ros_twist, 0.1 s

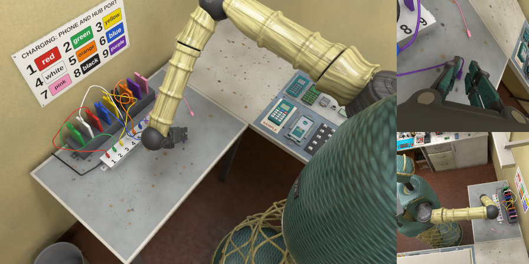R 590 -275 58, -19 -65 -73, -94 -9 33, 22. Camera 382 350 1117, 11 -52 -84, -94 -32 7

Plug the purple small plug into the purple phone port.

twist: {linear: {x: -0.008, y: -0.001, z: -0.016}, angular: {x: -0.40, y: -0.04, z: 0.16}}
gripper: {position: 0.022}
